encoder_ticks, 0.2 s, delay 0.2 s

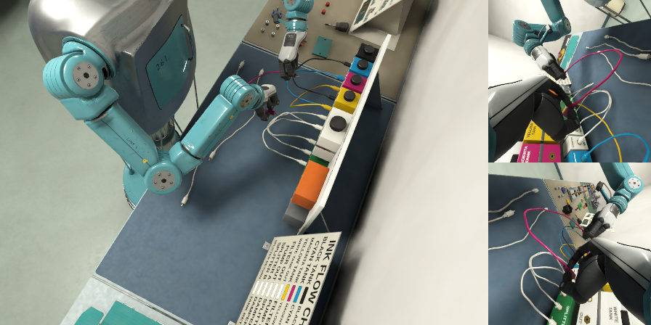R joints 40 12 -51 113 34 -80 -28, 426 37 160, 42 -3 -91, 8 100 0, 1, tips 18 35 106, 20 57 108, 7 45 63. L joints 29 56 -32 113 93 -55 -71, 437 192 162, 41 -21 -89, 8 98 -20, 1, tips 18 -35 106, 19 -57 108, 7 -45 63. Torso joints 393. Base. Camera 535 -577 1088, -12 42 -90, 92 38 6
2504,2183,1473,3338,2439,1140,1724,1,18,35,106,20,57,108,7,45,63,2377,2683,1689,3334,3103,1418,1239,1,18,-35,106,19,-57,108,7,-45,63,393,0,0,2048

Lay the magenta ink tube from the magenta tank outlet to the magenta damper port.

2502,2186,1475,3341,2441,1141,1724,0,19,42,103,21,48,103,7,45,63,2378,2681,1687,3337,3097,1418,1244,0,19,-42,103,21,-49,103,7,-45,63,393,3,101,2058
